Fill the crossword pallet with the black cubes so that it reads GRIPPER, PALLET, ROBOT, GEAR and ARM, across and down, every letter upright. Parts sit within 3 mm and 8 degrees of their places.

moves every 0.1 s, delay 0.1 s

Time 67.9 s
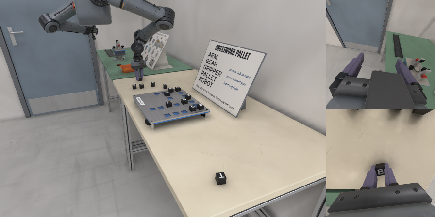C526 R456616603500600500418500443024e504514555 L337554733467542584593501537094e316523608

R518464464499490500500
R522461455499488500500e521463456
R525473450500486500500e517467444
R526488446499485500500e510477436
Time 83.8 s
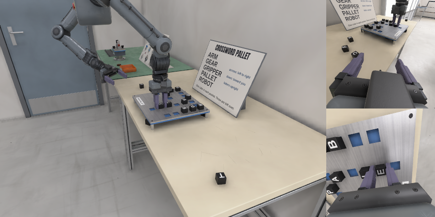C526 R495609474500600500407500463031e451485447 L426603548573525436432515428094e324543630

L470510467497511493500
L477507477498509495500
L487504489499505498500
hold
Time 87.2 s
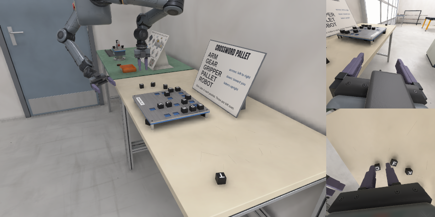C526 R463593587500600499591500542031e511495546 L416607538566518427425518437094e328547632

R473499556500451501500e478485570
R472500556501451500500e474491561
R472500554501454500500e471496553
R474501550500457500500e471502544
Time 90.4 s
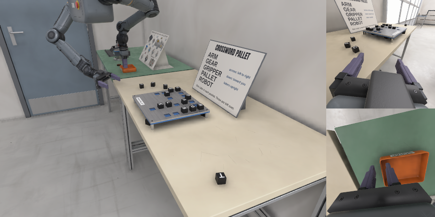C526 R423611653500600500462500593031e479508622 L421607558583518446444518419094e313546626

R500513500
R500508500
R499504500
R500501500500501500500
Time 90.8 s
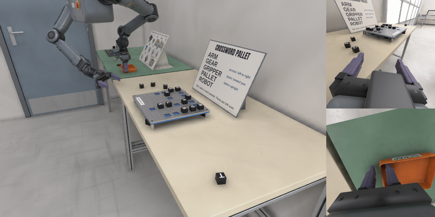C526 R423616653500600500462500593031e478511621 L421607558583518446444518419094e313546626

hold
R500500500500500500469
R500500500
hold
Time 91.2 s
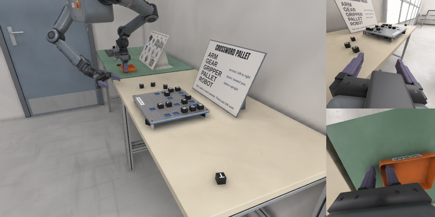C526 R423616653500600500463500593030e478511621 L421607558583518446444518419094e313546626

hold
hold
hold
R500499500
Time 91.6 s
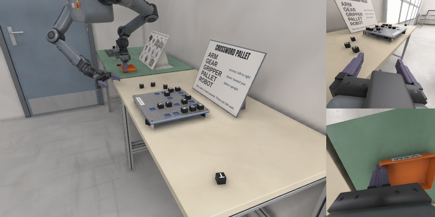C526 R423616653500600500463500593002e478511621 L421607558583518446444518419094e313546626

R500493500
R500484500
R500473500
R500465501
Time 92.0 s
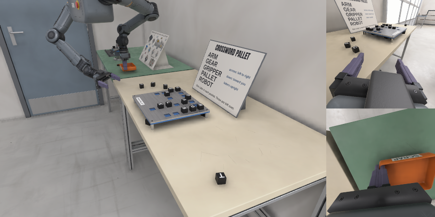C526 R423609653500600500463500593002e480507621 L421607558583518446444518419094e313546626

R500464501
R500468500
R500481499
hold
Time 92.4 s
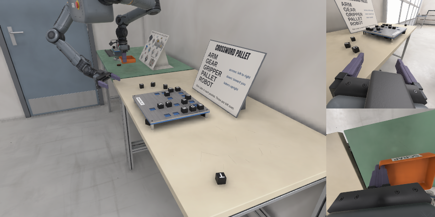C526 R423596653500600500463500593002e482499622 L421607558583517446444518419094e313546626

hold
hold
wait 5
B500498495
B499493482
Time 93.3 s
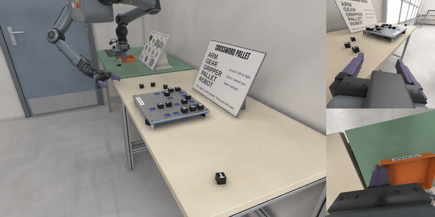C526 R423596653500600500463500593002e483499621 L421607558582518446444518419094e313546626

B498486464
R501500498 B497480449
B496477442
B496477442
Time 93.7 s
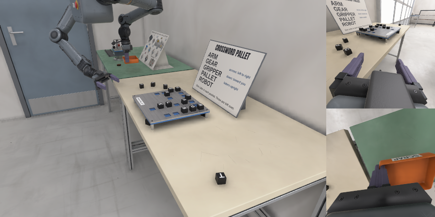C526 R434596640500600500477500597002e489499601 L419607547574518435433518428094e322546630

B496479449
B497485462
B499493480
hold
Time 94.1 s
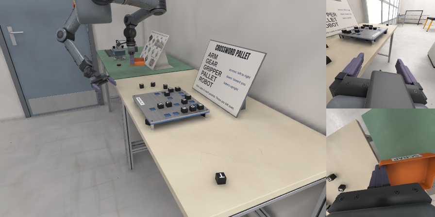C526 R442597628500600500489500599002e492499583 L416607537566517427425518437094e329546632

hold
hold
hold
hold
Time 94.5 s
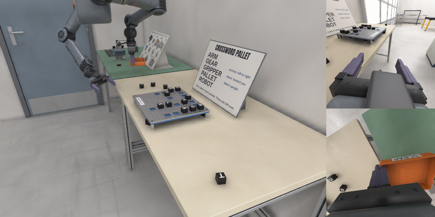C526 R442596629500600500489500599002e491499584 L416607538566518427425518437094e329546632

hold
R506501491500510500500
R512502481499521501500
R519503471499531501500e520497475
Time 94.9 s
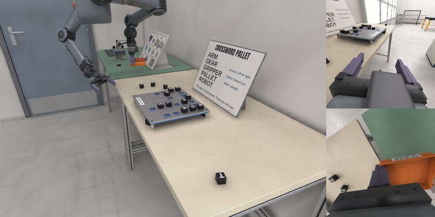C526 R444597626500600499500501600002e495501579 L416607538566518427424518437094e329546632

R524503465499539500500e523494469
R525503461500544500500
R526504458500547500500
R525504458499547500500
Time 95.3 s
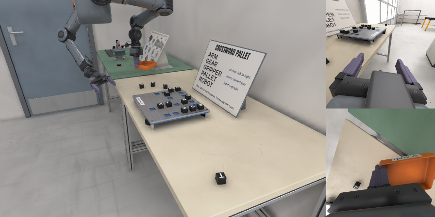C526 R454598610498600499558501581002e505501561 L416607538565518426424518437094e329546632

R524505459499547500500
R523505459499548499500
R521504458499548499500
R519504458500547500500
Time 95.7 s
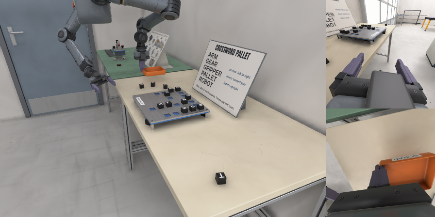C526 R465600589498600500599502511002e510504537 L416607538565518426424518437094e329546632

R517504458500547500500
R515504458499547500500
R513504459499547499500e494498449
R511503459499547499500e491496448
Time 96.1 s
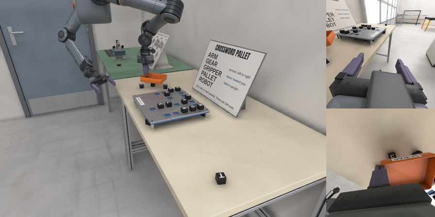C526 R471602572498600501586502450002e509505512 L416607538565518426424518437094e329546632

R508501459499547500500e486497448
R505500459499547500500e480500446
R503500458499547499500e476498446
R500501458499547499500e474494449
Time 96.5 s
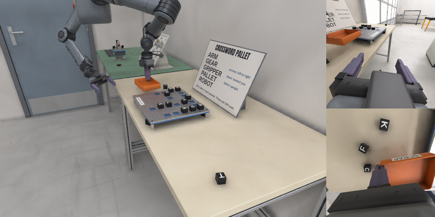C526 R474602554499600501530501405002e500504488 L416607538565518426424518437094e329546632

R498500459499547500500e471491452
R495500458499548500500e468487453
R493500458499547500500e465484455
R490500458500547500500e459483460
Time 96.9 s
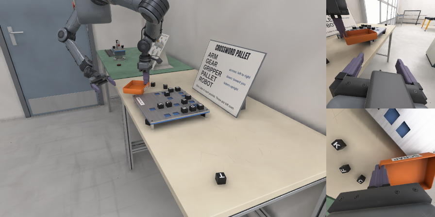C526 R473603535500600500457500410002e485499467 L416607538565518426424518437094e329546632

R487500459500547500500
R485500458499547500500
R483500458499547500500
R481500459500547500500
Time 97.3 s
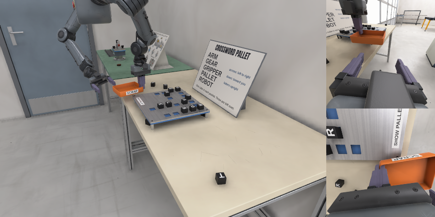C526 R467603516500600500408500462002e465489452 L416607538565518426424518437094e329546632

R480500459500547500500
R478500458500547500500e452473484
R476500458500547500500e452472489
R475499459499546500500e456475494
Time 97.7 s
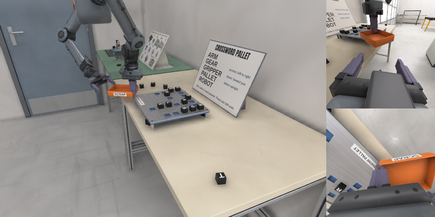C526 R456603495500600499410500543002e444476445 L416607538565518426424518437094e329546632

R473499459499546500500e458474497
R474500461500545500500e460478500
R475501463500542500500e466482502
R480508470500533500500e485493502
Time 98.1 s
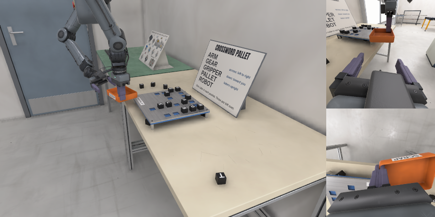C526 R445603480499600499452501588002e426467445 L416607538565518426424518437094e329546632

R486516479500524500500e510502500
R493524489500513500500e531512498
R498528497e544523500
R500522500e537521502
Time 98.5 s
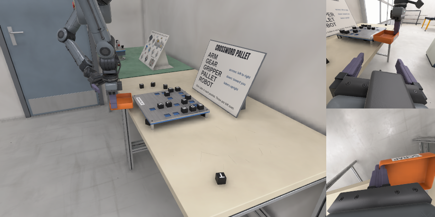C526 R440611472499600499481501598002e438472445 L416607538566518427424518437094e329546632

R500513500500500500500e521512502
R501506497500503500500e510504501
R503502495500505500500e505501501
R503500497499506501500e504500501
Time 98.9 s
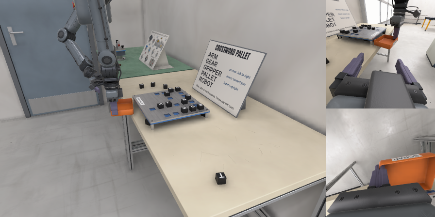C526 R441616471500600500484500599002e444475445 L416607538566518427424518437094e329546632

R502500500499506501500
hold
hold
R500501501499502500500e506502501
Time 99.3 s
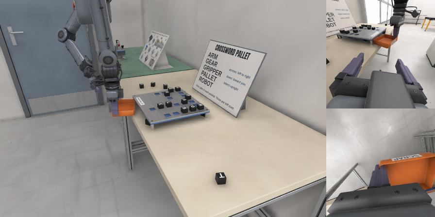C526 R441616471499600499489501599002e444474445 L416607538566518427425518437094e329546632

R500501501499504500500e507501501
R503500501499509501500e509501502
R505500500499514501500
R506501499499517500500e509500502
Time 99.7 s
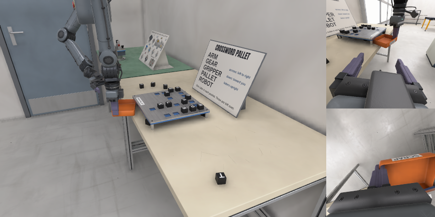C526 R442616472499600499499501600002e447475446 L416607538566518427424518437094e329546632

R508501498499520500500e509499502
R507500498499521501500e504500501
R507500498499520501500e500500500
R508501498499520501500
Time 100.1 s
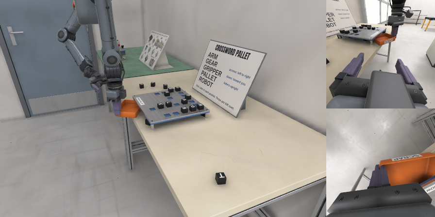C526 R445616471499600499527501596002e449474446 L416607538566518427424518437094e329546632

R508500497499521501500
R508500498499520501500
R508500498500520501500
R509500498500521501500
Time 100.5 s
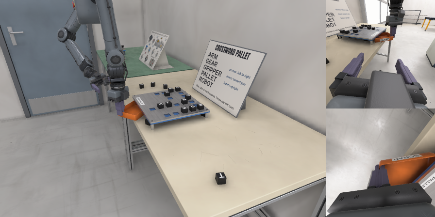C526 R449616471499600499555501583002e449474446 L416607538566518427425518437094e329546632

R509500499499521501500
R509500499499521501500
R510500498500521501500
R510500499500518501500
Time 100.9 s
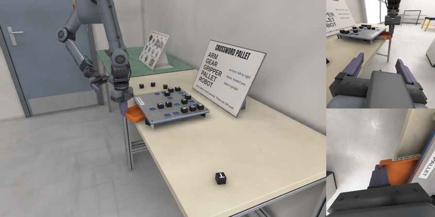C526 R453616470499600500581501559002e448474446 L416607538566518427425518437094e329546632

R510500501499513501500
R512500503
R514501503500500500500
R516501505500493500500
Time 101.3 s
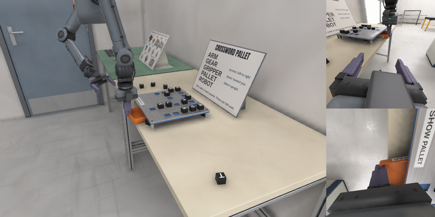C526 R458616471499600500587501549002e449475446 L416607538566518427424518437094e329546632

R516501507500489501500
R513501509500488501500
R508501510500489501500
R502501512500490501500
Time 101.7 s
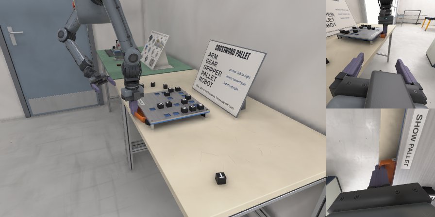C526 R464616474499600500579501562002e451477447 L416607538566518427425518437094e329546632

R498501515500491501500
R494501518500492501500
R491501521500492501500
R490501522499492501500
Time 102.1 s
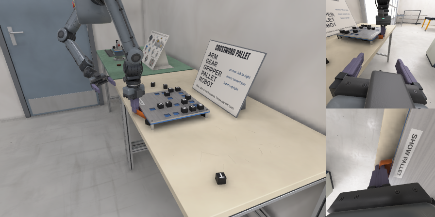C526 R463616481499600499569501573002e453479447 L416607537566518427424518437094e329546632

R490501522499491501500
R491501520500491501500
R492501517500492501500
R492501512500493501500
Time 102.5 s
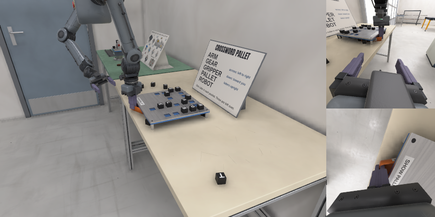C526 R459616489499600499560501580002e456482448 L416607538566518427425518437094e329546632

R492501504500493501500
R491501492500492501500
R490501482499492501500
R491501475499492501500
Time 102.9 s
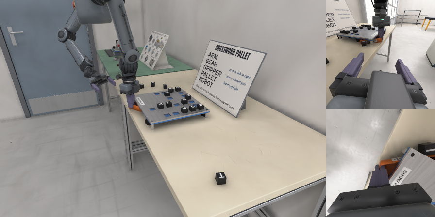C526 R456616489499600499551501586002e455481448 L416607538566518427425518437094e329546632

R493500472499492501500
R494500470499492501500e489489497
R495500473499493501500e491492498
R494500481499494501500e495494499
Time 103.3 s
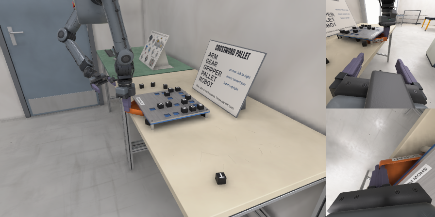C526 R453616476499600499538501592002e451476447 L416607538566518427424518437094e329546632

R491500490499495501500e496497499
R488500498499495501500e500499500
R485500502499494501500e501501500
R485500499499493501500
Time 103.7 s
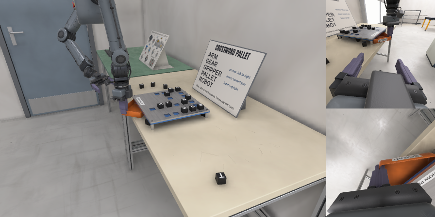C526 R449616474499600499532501595002e450475447 L416607538566518427424518437094e329546632

R488500494500492501500
R487500486500491501500
R487500479499489501500
R487500477499489501500
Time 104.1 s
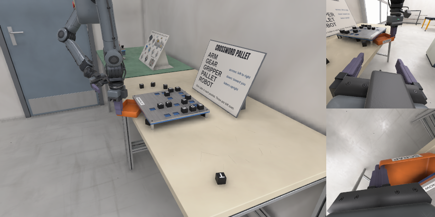C526 R444616470499600499519501598002e449474447 L416607538566518427425518437094e329546632

R488500479499490501500
R490500482499492501500
R492500485499493501500
Re504499501
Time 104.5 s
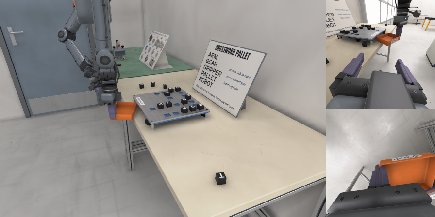C526 R439616462499600499505501600002e448472447 L416607538566518427424518437094e329546632

R499498499
R500489501
R501477501
R500467499
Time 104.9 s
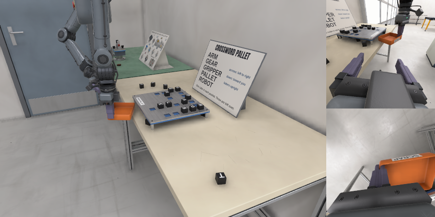C526 R438613461498600498503502600002e446467447 L416607538566518427424518437094e329546632

R500464499501500499500
R500477500
R500493501
hold
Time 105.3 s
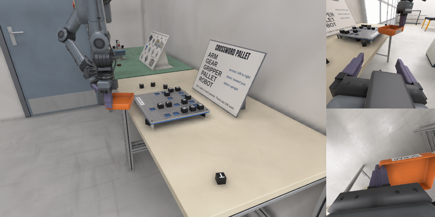C526 R438601460499600499503501600002e441456449 L416607538566517427424518437094e329546632

hold
R512488503500499500500
R526478507501498499500
R539484511501496499500
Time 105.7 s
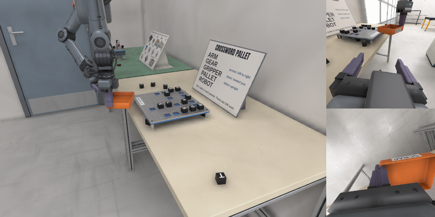C526 R444596462500600499501501600002e439451450 L416607538566518427425518437094e329546632

R548495515500495500500
R555500517500495500500
R557500517500494500500
R558500517500494500500
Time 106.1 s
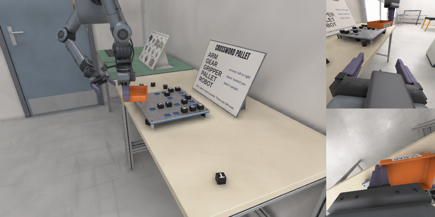C526 R464595468500600499494501600002e444456449 L416607538566518427425518437094e329546632

R558500517500494499500
R558500518500494499500
R557500517500494500500
R557500517500494500500
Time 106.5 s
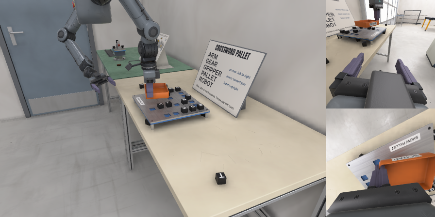C526 R490595475500600499485501599002e454468449 L416607538566518427425518437094e329546632

R558500517500494499500
R557500518500494499500
R557500518500494500500
R558500517500494500500
